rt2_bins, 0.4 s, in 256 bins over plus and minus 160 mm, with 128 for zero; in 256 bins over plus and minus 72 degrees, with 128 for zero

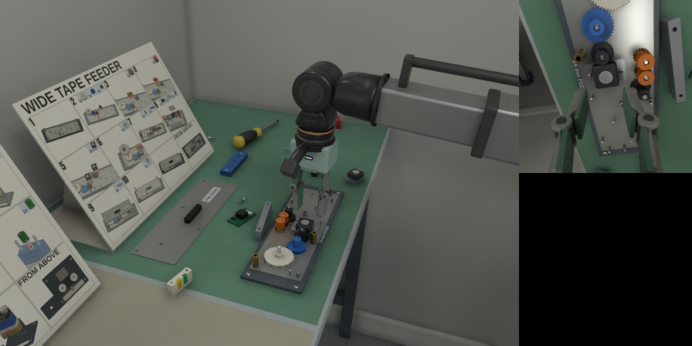R 753 -58 65, 1 0 -100, 99 -13 1, 36. Base. Camera 578 673 561, 30 -81 -50, -94 -35 0

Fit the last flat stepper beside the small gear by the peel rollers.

0 122 100 128 128 128 99 159 128 128 128
